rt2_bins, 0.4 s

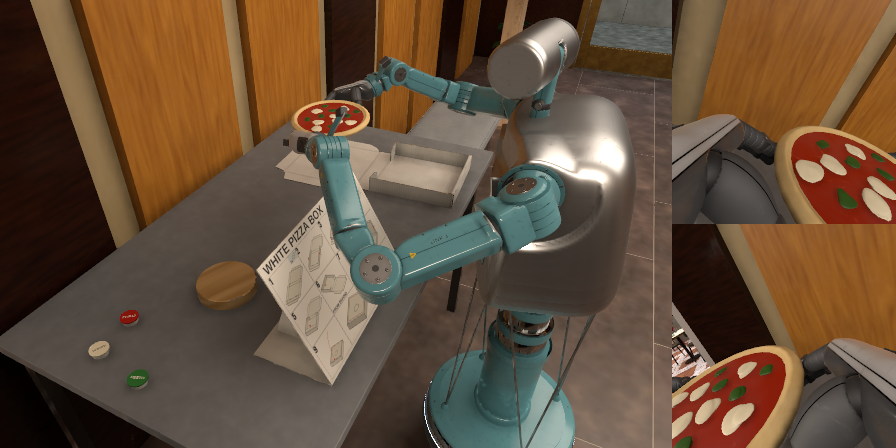R 580 -106 317, 0 90 -44, 100 -3 -5, 96, tips 15 -12 123, 21 98 126, 4 106 126. L 581 36 318, -1 -90 -43, -100 -1 5, 93, tips 17 8 122, 21 -95 127, 4 -106 125. Base. Camera 144 1076 885, 28 -76 -59, -94 -34 -2

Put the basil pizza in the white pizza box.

0 128 128 128 128 128 128 0 129 130 128 128 132 128 128 128 128 128 128 128 128 128 128 5 129 128 127 128 126 127 128 128 128 126 121 128
